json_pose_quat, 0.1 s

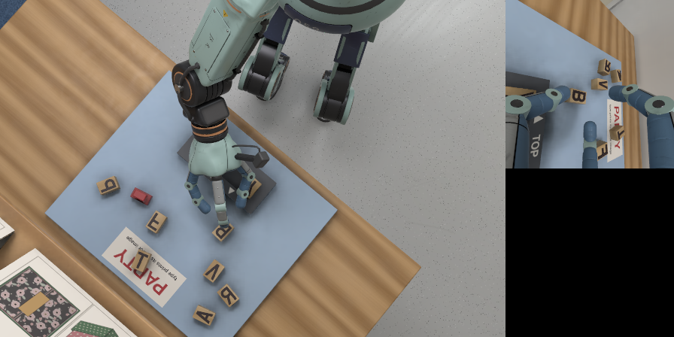R 478 -45 94, 71 37 -60, 66 -65 39, 54, tips 0 -35 146, 30 17 147, -30 18 147. Base. Camera 533 34 1386, -11 -4 -99, -33 95 0
{"arm": {"position": [0.478, -0.045, 0.094], "rotation": [0.007, 0.789, 0.419, 0.449], "gripper": 0.054, "thumb": [0.000, -0.035, 0.146], "index": [0.030, 0.017, 0.147], "middle": [-0.030, 0.018, 0.147]}, "base": [0.000, 0.000, 0.000]}

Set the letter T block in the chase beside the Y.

{"arm": {"position": [0.489, -0.053, 0.096], "rotation": [0.046, 0.817, 0.358, 0.451], "index": [0.030, 0.017, 0.146], "middle": [-0.031, 0.018, 0.147]}}
